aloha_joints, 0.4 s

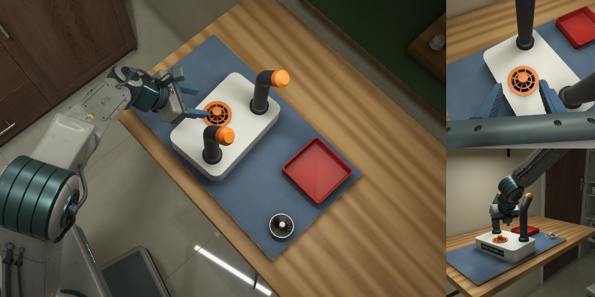R joints -28 27 19 108 -73 43 -74, 563 295 165, 67 -13 -73, -16 -99 2, 55. Torso joints 464. Camera 383 -154 1146, 17 30 -94, 87 -48 0
[-0.481, 0.465, 0.326, 1.878, -1.267, 0.758, -1.290, 0.50, 0.464]

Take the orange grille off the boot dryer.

[-0.444, 0.485, 0.328, 1.849, -1.270, 0.693, -1.354, 0.50, 0.464]
